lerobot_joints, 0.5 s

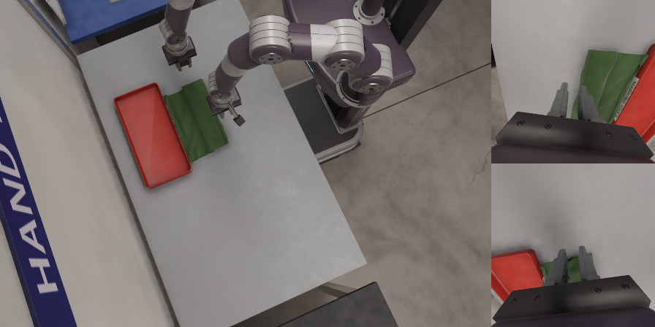R joints -2 49 22 88 0 21 -87, 475 -174 78, 1 0 -100, -100 1 -1, 24. L joints -22 37 31 92 1 21 -69, 411 45 107, -1 0 -100, 100 0 -1, 22. Torso joints 796. Base. Camera 524 512 1462, -7 -21 -98, -92 39 -1
{"right_j1.pos": -2.1, "right_j2.pos": 49.1, "right_j3.pos": 21.7, "right_j4.pos": 88.1, "right_j5.pos": -0.4, "right_j6.pos": 20.6, "right_j7.pos": -87.3, "right_grip.pos": 26, "left_j1.pos": -22.2, "left_j2.pos": 36.7, "left_j3.pos": 31.2, "left_j4.pos": 92.1, "left_j5.pos": 0.9, "left_j6.pos": 20.5, "left_j7.pos": -68.5, "left_grip.pos": 23, "t1.pos": 795.9, "forward.pos": 0.0, "left.pos": 0.0, "turn_left.pos": 0.0}

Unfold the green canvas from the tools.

{"right_j1.pos": -10.0, "right_j2.pos": 59.9, "right_j3.pos": 16.2, "right_j4.pos": 74.0, "right_j5.pos": 0.0, "right_j6.pos": 29.1, "right_j7.pos": -79.8, "right_grip.pos": 26, "left_j1.pos": -11.7, "left_j2.pos": 56.5, "left_j3.pos": 22.5, "left_j4.pos": 69.6, "left_j5.pos": -0.3, "left_j6.pos": 31.8, "left_j7.pos": -78.3, "left_grip.pos": 23, "t1.pos": 795.9, "forward.pos": -0.1, "left.pos": 0.0, "turn_left.pos": 0.0}
